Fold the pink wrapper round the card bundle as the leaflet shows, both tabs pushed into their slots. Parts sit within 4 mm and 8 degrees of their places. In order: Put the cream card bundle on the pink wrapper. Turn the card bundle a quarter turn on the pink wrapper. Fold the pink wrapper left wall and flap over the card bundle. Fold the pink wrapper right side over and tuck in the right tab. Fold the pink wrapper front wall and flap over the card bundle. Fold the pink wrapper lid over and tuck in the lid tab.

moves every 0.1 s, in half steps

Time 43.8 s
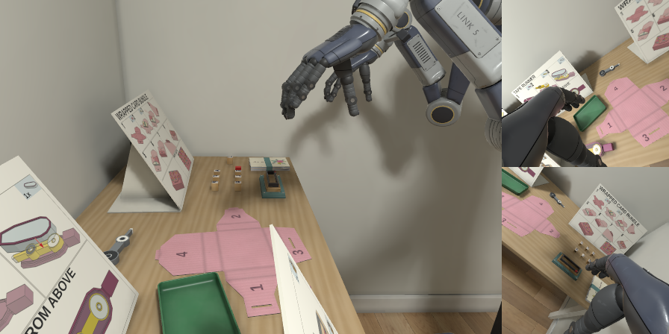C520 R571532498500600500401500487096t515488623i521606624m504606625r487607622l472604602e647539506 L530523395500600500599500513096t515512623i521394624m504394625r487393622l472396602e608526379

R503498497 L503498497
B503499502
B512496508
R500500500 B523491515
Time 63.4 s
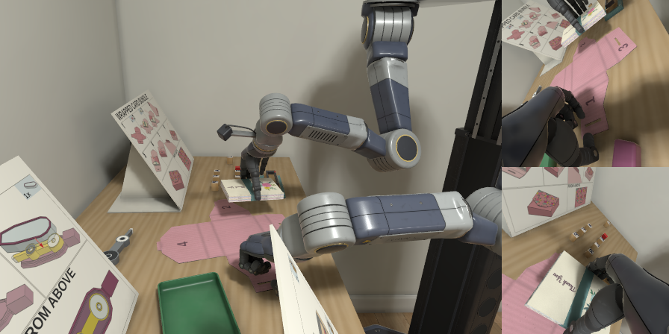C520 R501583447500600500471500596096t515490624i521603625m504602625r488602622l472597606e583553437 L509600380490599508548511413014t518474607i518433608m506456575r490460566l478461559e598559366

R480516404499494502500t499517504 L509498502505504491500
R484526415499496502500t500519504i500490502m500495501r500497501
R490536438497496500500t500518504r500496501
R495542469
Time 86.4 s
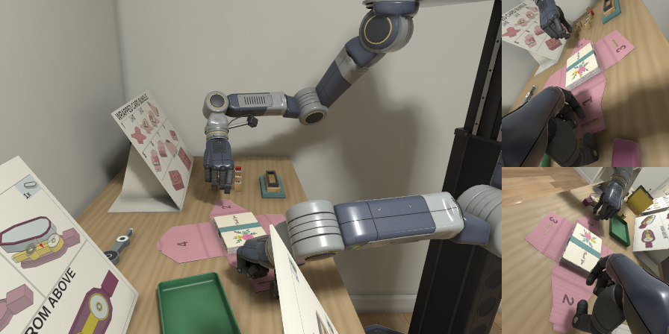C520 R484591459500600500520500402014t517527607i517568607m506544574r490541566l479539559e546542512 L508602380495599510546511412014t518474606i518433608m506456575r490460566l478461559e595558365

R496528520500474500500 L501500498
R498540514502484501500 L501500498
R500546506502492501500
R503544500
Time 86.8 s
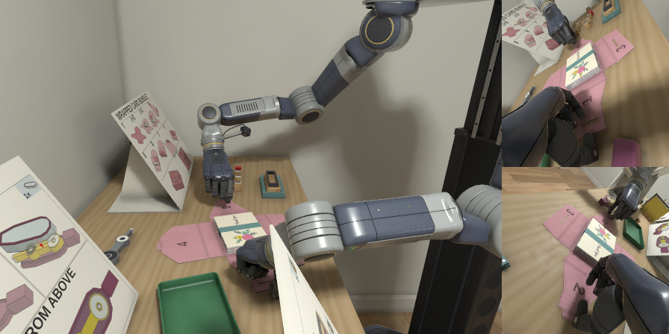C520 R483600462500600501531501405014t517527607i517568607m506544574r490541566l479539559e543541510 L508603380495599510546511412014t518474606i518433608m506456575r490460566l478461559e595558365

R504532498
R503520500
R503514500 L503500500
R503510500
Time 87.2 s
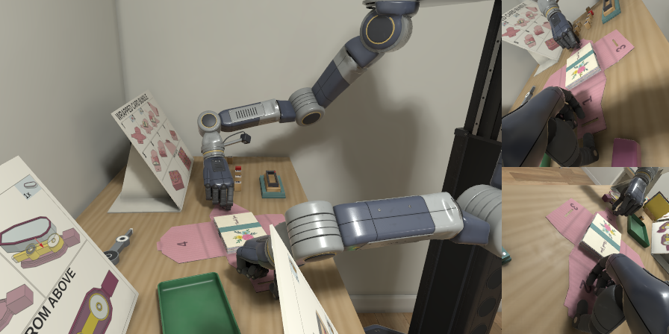C520 R483604462499600501531501405014t517527606i517568607m506544574r490541566l479539559e543542508 L508603380495599510546511412014t518474606i518433608m506456575r490460566l478461559e595558365

Ri500500501
hold
hold
Ri499500502
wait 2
Rt499499501 L501498498
Ri499501503
hold
R502508501
hold
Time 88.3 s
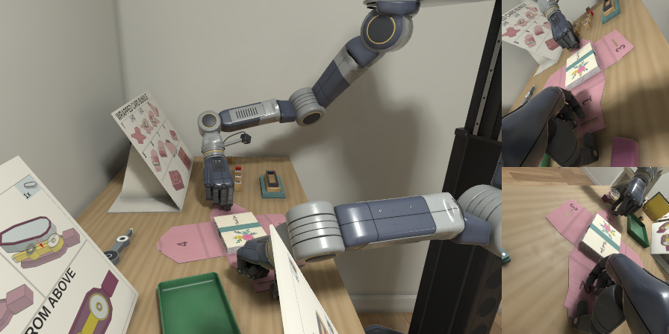C520 R483604461499600500531501405014t517526607i517567607m506544574r490541566l479539559e543542508 L509602380495599510546511412014t518474606i518433608m506456575r490460566l478461559e595558365

L500504500500502500500
Ri499502503 L499510502500506500500
L497510503500506500500
Ri499503503 L496504507
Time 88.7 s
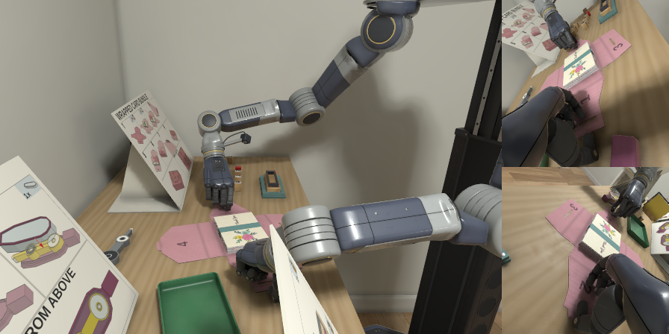C520 R483604461500600500531501405014t517526607i517566607m506544574r490541566l479539559e543542508 L508604380495599510544511411014t518474606i518433608m506456575r490460566l478461559e593557365

L499502510
L499502510
Rt500501500 L499500510
Ri499504503 L499496510t500499500
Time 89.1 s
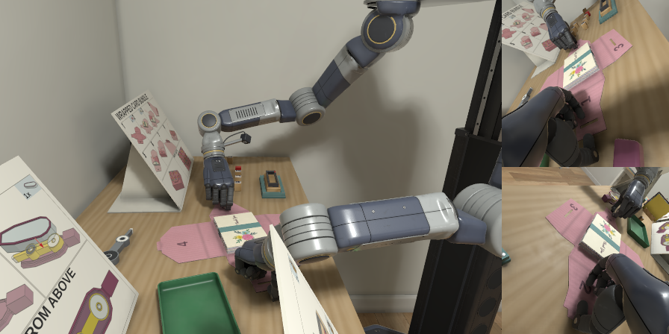C520 R483604461499600501531501405014t517526607i517566607m506544574r490541566l479539559e543542508 L508604381495599510544511411016t517475607i518433608m506456575r490460566l478461559e593557365

L499488510
L499478510
Ri498505503 L499468510t500497498
L498464511t500496497
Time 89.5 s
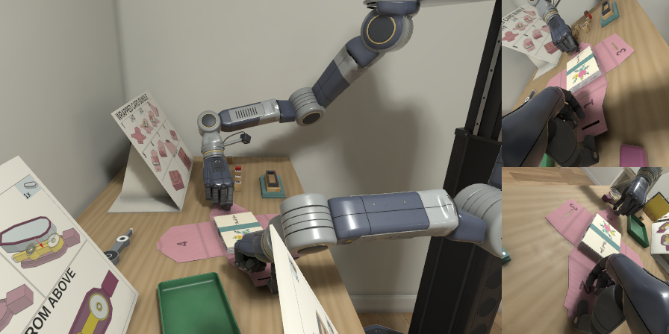C520 R483604462499600501531501405013t517527606i517566607m506544574r490541566l479539559e543542508 L507601382495599510543511411017t517476608i518433608m506456575r490460566l478461559e593557365

Ri498506504 L498466514
Rt500499500 L496468517t500496497
L494470519t501496498
L496474520t501496498
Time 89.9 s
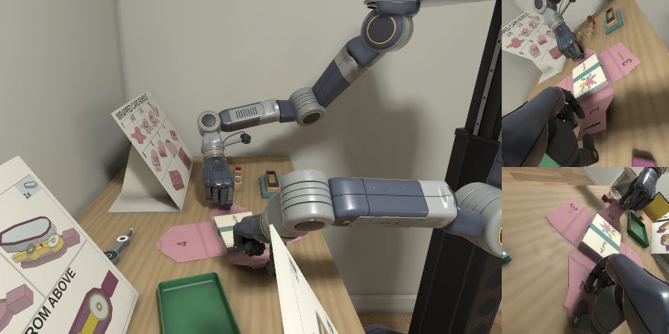C520 R483604462499600501531501405013t517527606i517566607m506544574r490541566l479539559e543542508 L507593384495599510543511411016t517475606i518433608m506456575r490460566l478461559e592557365

Ri498507504 L496476520t500496499
L496480520
L500494506504500501500t499502501i499496500
Ri498507504 L508516478509500505500
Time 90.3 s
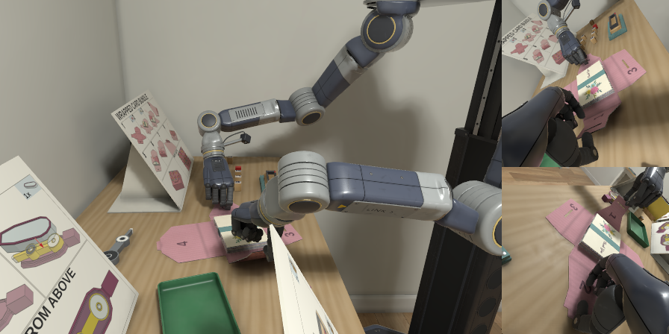C520 R483604462499600500531500405014t517526606i517567607m506544574r490541566l479539559e543542508 L506588387494599511543512411014t517473605i517432608m506456575r490460566l478461559e591556365

Ri498507504 L509536462515500507500t500504502
L501548462519500508500
Ri498507504 L494550471519500508500
L489544482516500509500t500501500
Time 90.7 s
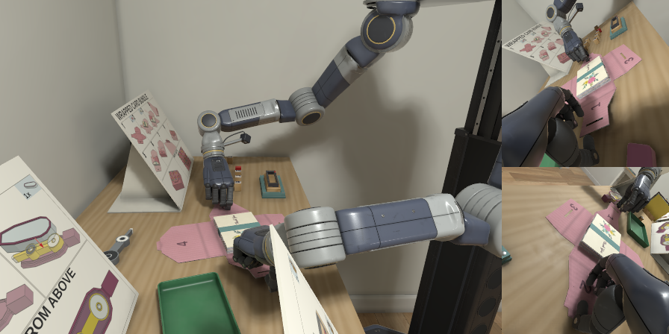C520 R483604462499600500531500405015t517526606i517567607m506544574r490541566l479539559e543542508 L506597381489597522542525413019t517477607i517429608m506456575r490460566l478461559e592557364

L485530495512500508500
L485516511
L487504521
L491502526500500500500
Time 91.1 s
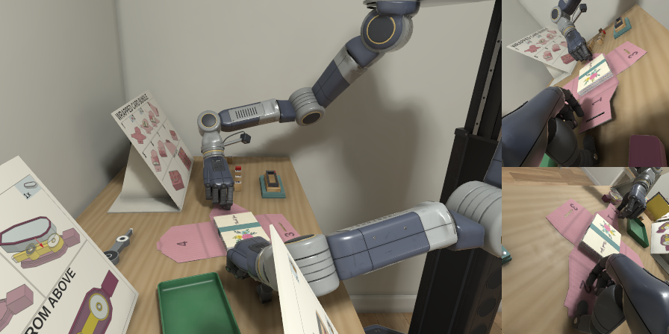C520 R483604462499600500531500405015t517526606i517567607m506544574r490541566l479539559e543542508 L502602382485595529541532415020t517477606i517429608m506456575r490460566l478461559e590556364

L496490517t501495500i501505500
Ri498508505 L503472500
L504460495i501505500
L499460507t500498500i500505500
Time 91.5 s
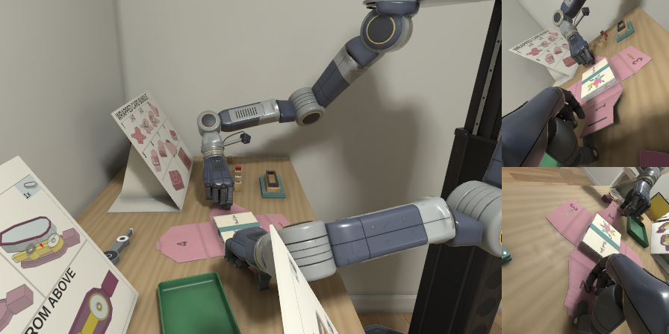C520 R483604462500600500531500405015t517526606i517567607m506544574r490541566l479539559e543542508 L502597384485595529541532415013t518473606i518434608m506456575r490460566l478461559e590556364

L496464517i500505500
L495470522t500498500i500505500
L493476520t500497500i501505500
L494480519498500499500t500496500i501505500
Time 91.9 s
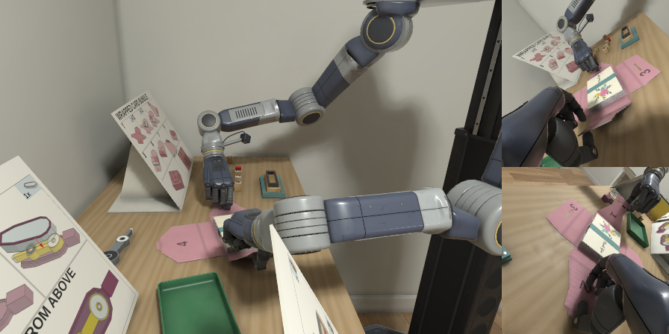C520 R483604462500600500531500405015t517526606i517568608m506544574r490541566l479539559e543542508 L500590388486595529541532415008t517471607i518439608m506456575r490460566l478461559e589556365

L496484517495500496500t500496500i501505500
L496486517493500496500t500496500i500505500
L497490513t500496500i500505500
L499496507t500496500i500505500
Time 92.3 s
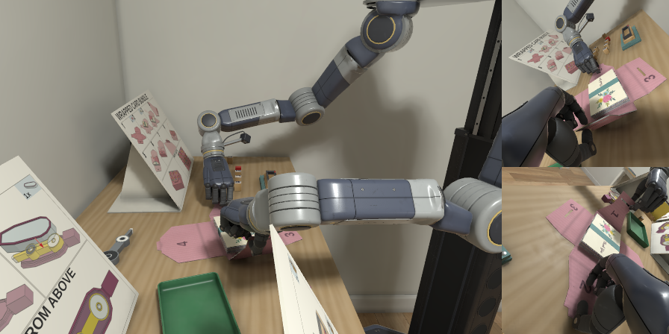C520 R483604462500600500531500405015t517526606i517568608m506544574r490541566l479539559e543542508 L499587391488596525542528414001t517467607i519445608m506456574r490460566l478461559e588555365

Lt500496499
Lt501498498i501503498m500500499r500500499
Lt501493495i502507494m500500497r500500497l501499498
Lt502487491i503513489
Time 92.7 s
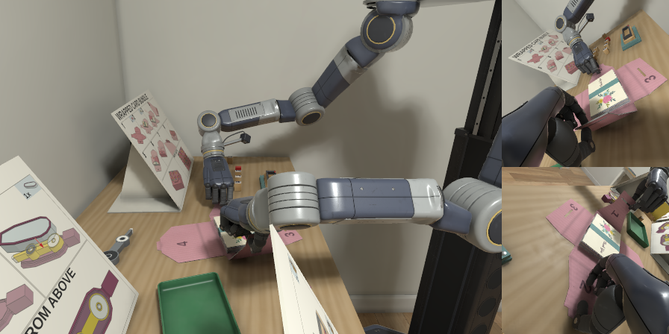C520 R483604462500600500531500405015t517526606i517568608m506544574r490541566l479539559e543542508 L499587392488596525542528414000t518464606i520449607m506456573r490460565l479461559e588555365

Ri498508505 Lt502485491i502513490m500500497r500500497l501499497
L501500498498500499500t502484491i502514490m500500497r500500497
Li502515491m500500497r500500497l500500498
Lm500500497r500500497l500500498
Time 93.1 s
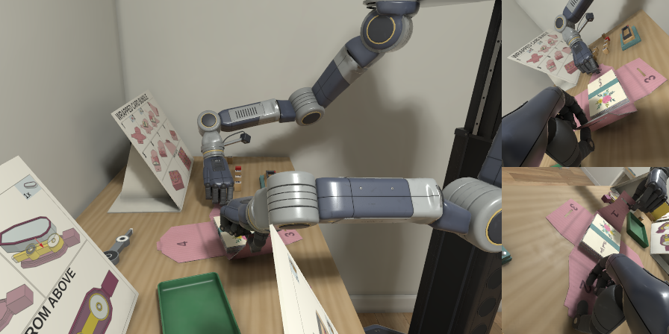C520 R483604462500600500531500405015t517526606i517568608m506544574r490541566l479539559e543542508 L499587392488596525542528413000t517463605i519449607m507456569r490460562l479460556e588555365

Lm500500497r500500497l500500498
hold
L499498502498500499500i503515489m500500497r500499497l500499498
L492490525485498493500
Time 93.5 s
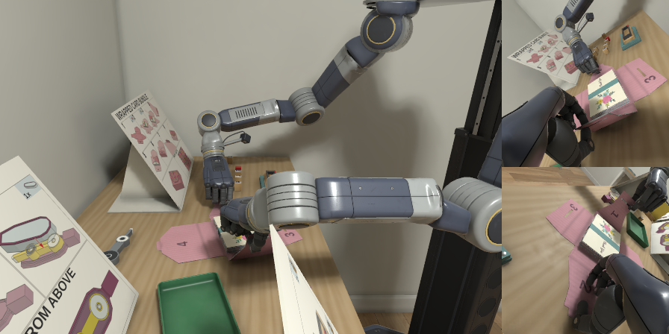C520 R483604462500600500531500405015t517526606i517568608m506544574r490541566l479539559e543542508 L499587392488596525542528413000t517463606i520449607m507456567r490460559l479460554e587555365

L484482552472498487500m500500497l500499498
L481484562468500485500
L482492558466500484500m500499498r500499499l500499499
L483502554466500484500
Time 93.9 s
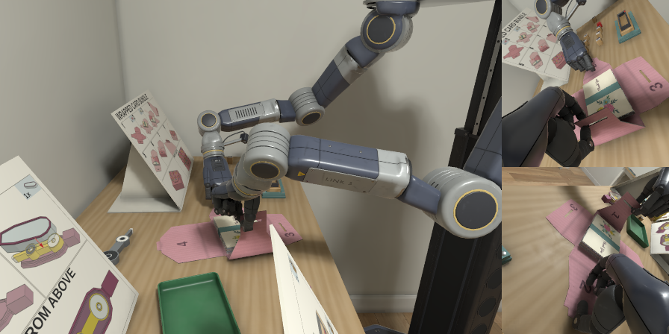C520 R483604462500600500531500405015t517526606i517568608m506544574r490541566l479539559e543542508 L496585403499600502544502410000t517462606i520450608m507456563r490459557l478459551e578550368

L485510551468500485500
L486516546469500484500r499499499
L489522541469500484500
Ri498508504 L490524533469500487500
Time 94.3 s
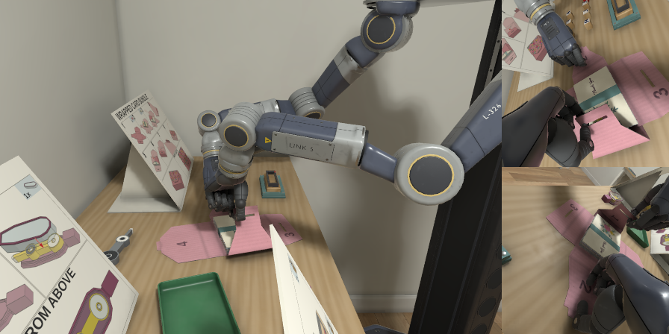C520 R483604462500600500531500405015t517526606i517568608m506544574r490541566l479539559e543542508 L493588412512596476542473413000t517462605i519449609m507455563r490458556l478458551e566541375

L492526528469500487500
L493524520472500487500
L497518513479500490500t503489495i503513490
L500502503494500498500t501496499i501505497
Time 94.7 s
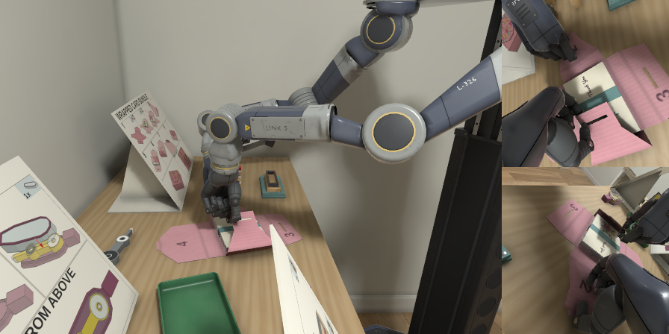C520 R483604462500600500531500405015t517526606i517568608m506544574r490541566l479539559e543542508 L491593416521587456539451422000t517462604i519448609m507455563r490458556l478458551e558530386

L504486493507500504500t500501500i500500499
L507474482519500508500t500502500i500498500
Ri498507504 L510462477525500511500t500503501i500497500
L512456468526500512500t500504500i499496500
